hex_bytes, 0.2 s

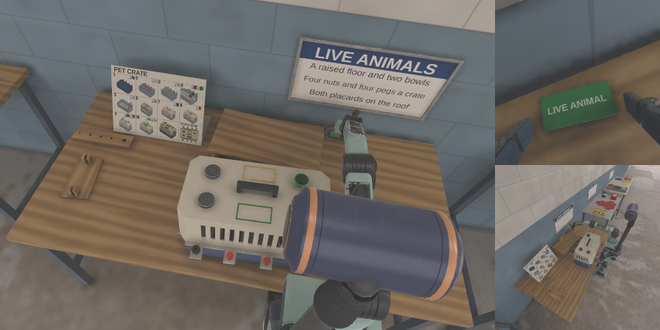R 503 1165 1026, 16 84 52, 95 0 -30, 120. Base. Camera 1192, 4 81 58, 100 -5 0

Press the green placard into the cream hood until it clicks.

7FB80382880080080020F800800800
